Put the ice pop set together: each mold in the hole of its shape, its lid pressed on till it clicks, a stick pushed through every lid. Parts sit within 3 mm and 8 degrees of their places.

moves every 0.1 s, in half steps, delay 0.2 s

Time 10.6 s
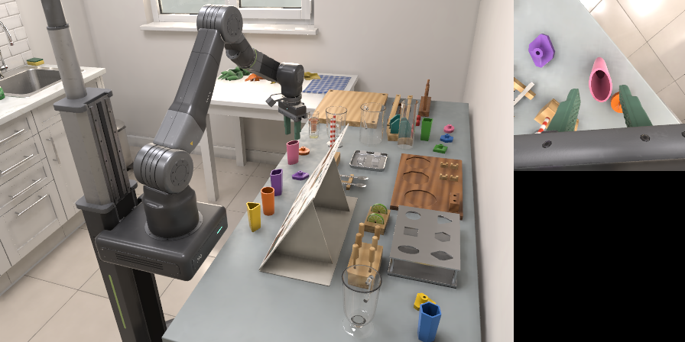C530 R520686629500600500445500584047e468570576

hold
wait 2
R498498496
hold
hold
R500498498
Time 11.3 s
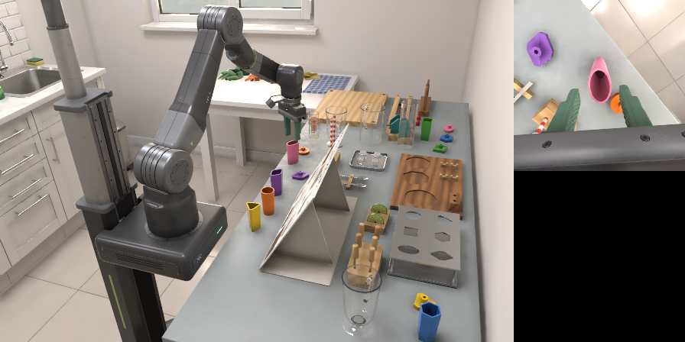C530 R520686628500600500445500584047e468570576

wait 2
R498516498
R498534500500498502500
R500542500
R500538500502500500500
R498530498
R500520498
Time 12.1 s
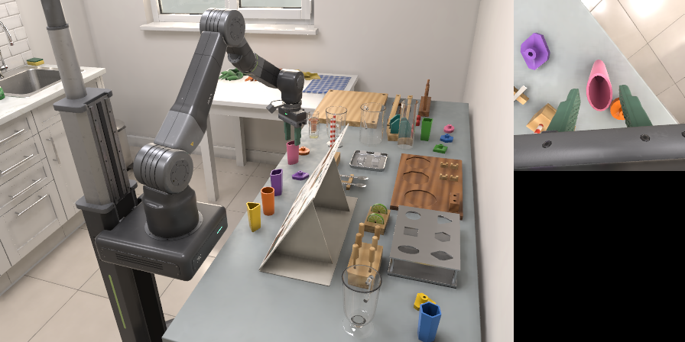C530 R520693629499600500445500583047e470574579

R500510498
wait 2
R498498498500500500460
R500500498500500500460
R500500498500500500460
hold
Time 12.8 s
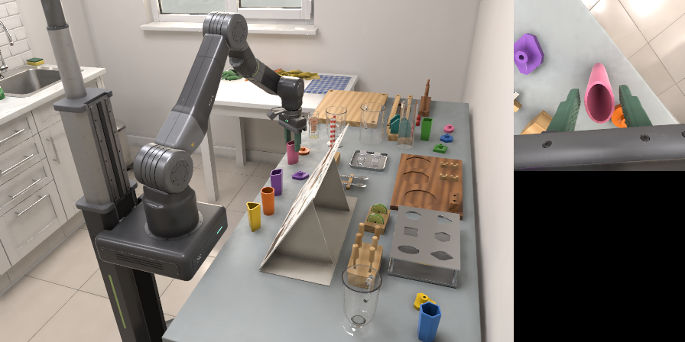C530 R520697629500600500445500583047e471575581

hold
R498498498500500500468
R498494498
R500476498
R502456496
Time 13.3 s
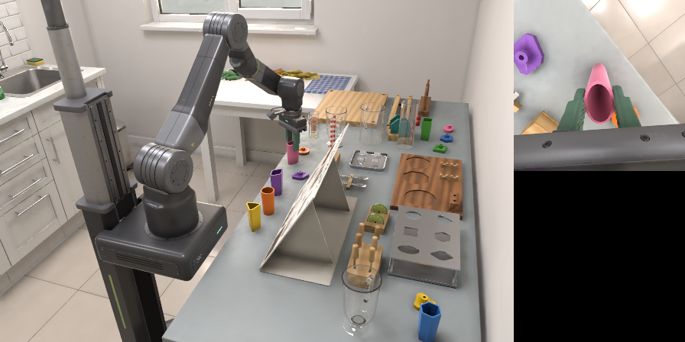C530 R520697629499600500445500583032e471575580

R506434484500502500500
R510420470500506500500
R518418448500510500500
R526422432500512500500
R530424426500512500500
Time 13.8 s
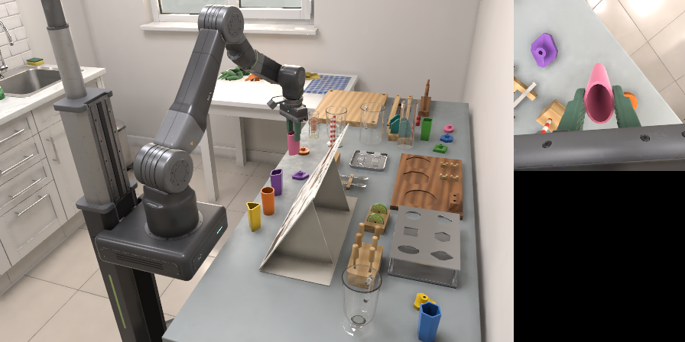C530 R522682624500600500447499585032e468565571

R530426426498512500500
R530426426498512500500
R530424426500514500500
R530424426500514500500
R530426426498512500500
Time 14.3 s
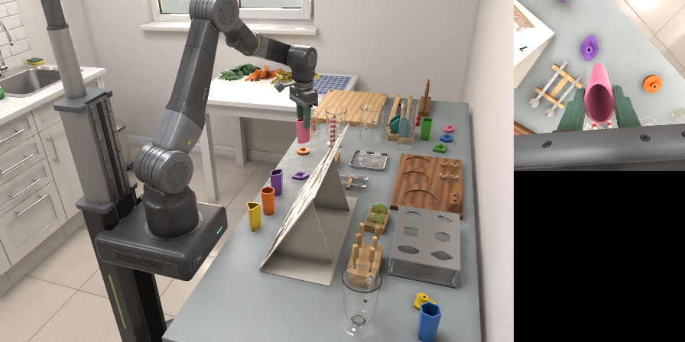C530 R530661605500600501458499591032e466555554

R530426426498512500500
R528424426500514500500
R528424426500514500500
R528426426498512500500
R530428424498512500500
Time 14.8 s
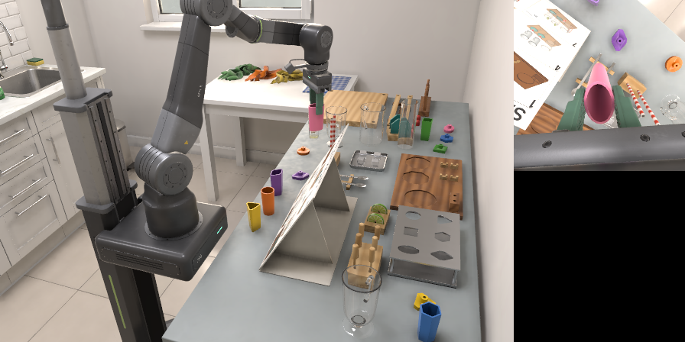C530 R539641585500600501470499595032e463548540

R532432422500514500500
R534450414500516500500
R537470406498516500500
R541484402498518500500
R541496400500518500500
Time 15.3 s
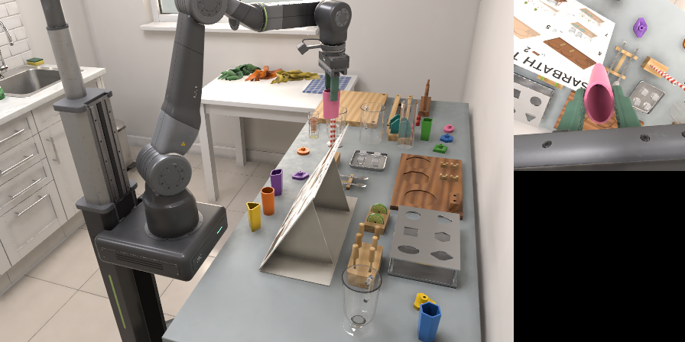C530 R548624563500600501482499598032e463546531

R541504400500518498500
R539510400500518498500
R537528406498516500500
R534548412498514500500
R532560418498514500500
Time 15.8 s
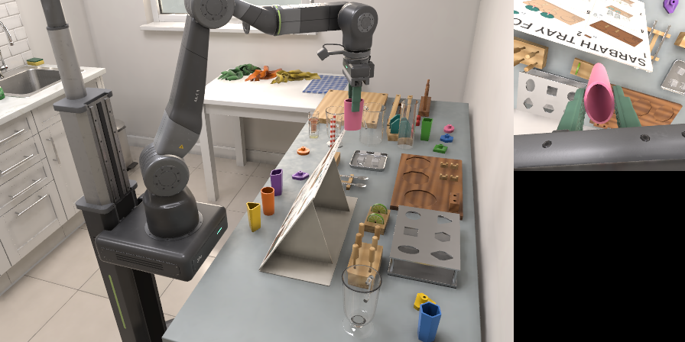C530 R560625536500600501499499600032e471548524

R530566420500514500500
R530566422500514498500
R530566422500514498500
R528566422500514498500
R530566422498514500500
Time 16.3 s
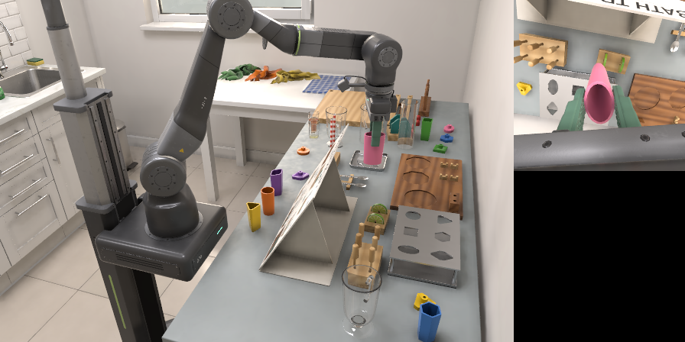C530 R570642514499600500513500599032e484554518

R530564422498514500500
R530566422500514498500
R528564422500514498500
R526562426500514500500
R524558438500512500500
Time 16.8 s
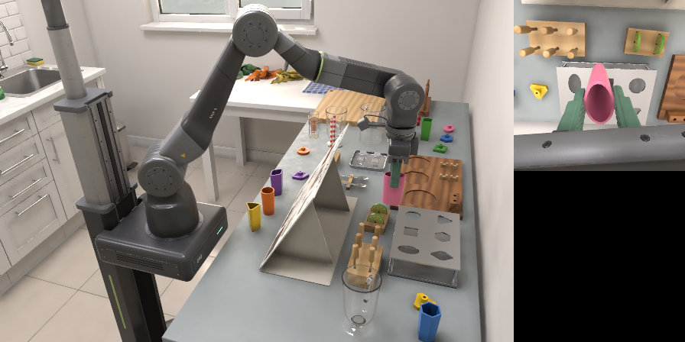C530 R578659495499600500524500597032e495562511

R518552452498508498500
R510540468498506498500
R504532482
R502518492
hold
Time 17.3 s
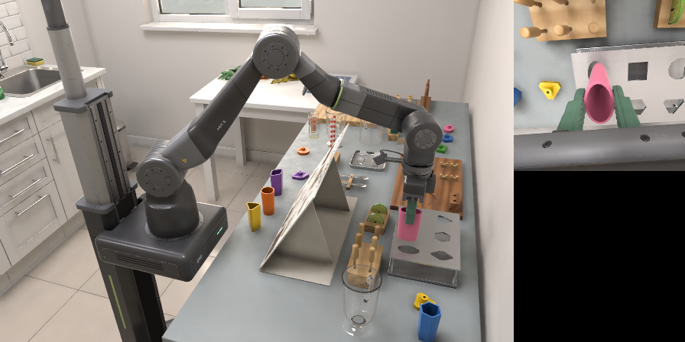C530 R584675480500600500534500594032e506573504

hold
hold
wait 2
R496498500
R496498502
hold
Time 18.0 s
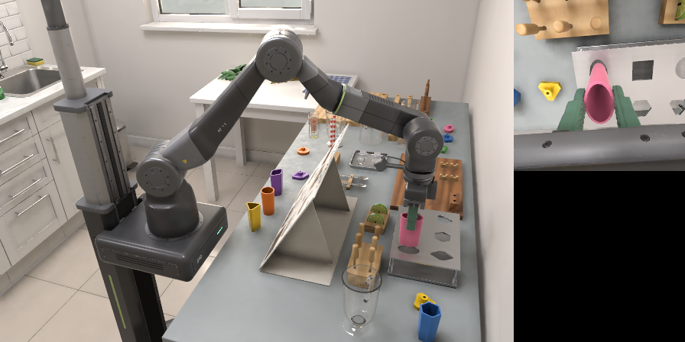C530 R585677479500600500534500594032e507573504

hold
hold
R500502496
R502508494
R500514494
R498518498
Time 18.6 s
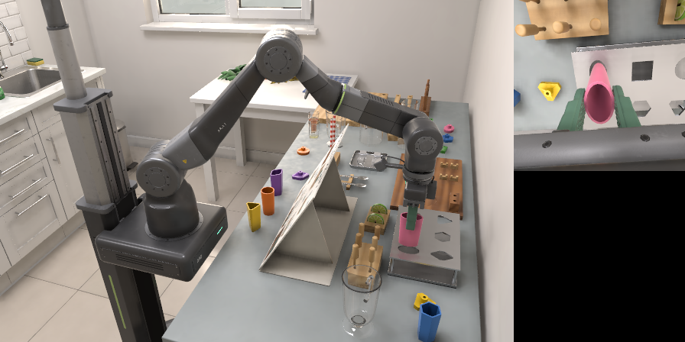C530 R585678479500600500534500594032e508574503

R498530500
R498540502
R498546500
R498544500
R498538500
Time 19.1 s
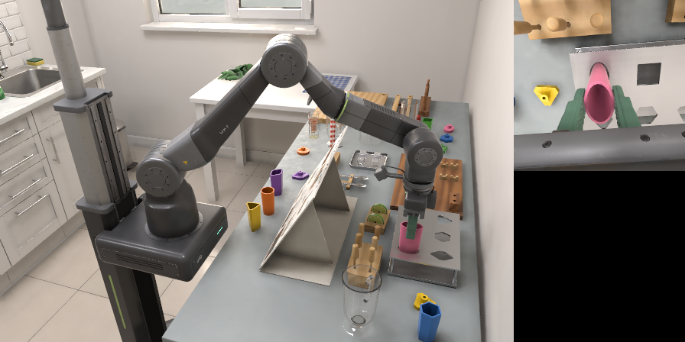C530 R585686479500600500534500594032e511578503

R498526500
R496518500
R498510500
R498504500
hold
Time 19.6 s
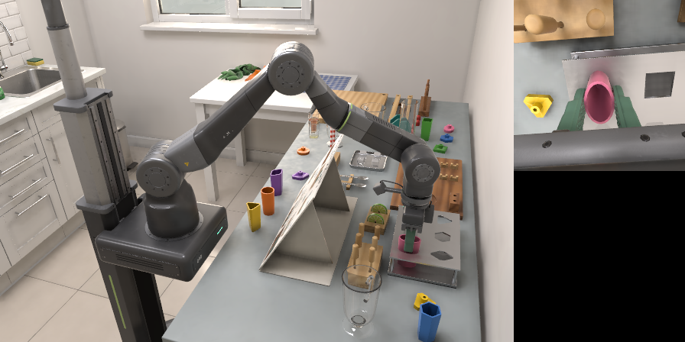C530 R585695479500600500534500594032e514581503

hold
R498500500502500500519
hold
R498500500500500500500
hold
hold
